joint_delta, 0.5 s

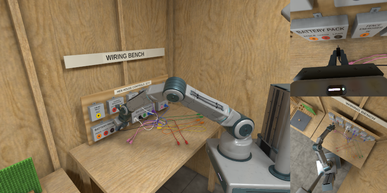R joints -12 53 -41 83 36 23 3, 743 -208 110, 45 -36 -82, -63 -78 0, 12. Torso joints 519. Base. Camera 445 765 658, 9 -95 -31, -100 -8 -5

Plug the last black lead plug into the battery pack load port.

R532558513438509502515488 B500500500
